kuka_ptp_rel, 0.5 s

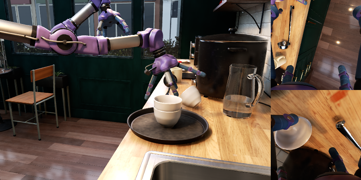R joints 69 3 26 13 -88 -29, 892 -366 70, 35 -25 -90, 59 81 0, 109, tips 0 -65 179, 146 0 157, 0 64 179, -146 0 158. L joints 67 -15 62 89 -154 107, 733 -19 290, 9 -48 -87, -97 -26 4, 195, tips 0 110 179, 110 0 179, 0 -110 179, -110 0 179. Camera 238 -1186 365, 45 85 -28, 88 -47 0

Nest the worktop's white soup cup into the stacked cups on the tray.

R: PTP_REL {A1 -6.14, A2 2.26, A3 16.41, A4 10.28, A5 -10.11, A6 23.12}
R: GRIP(141.2)
R: SET_thumb({thumb_x 0.0, thumb_y -16.1, thumb_z -0.9})
R: SET_middle({middle_x 0.0, middle_y 15.6, middle_z 0.0})
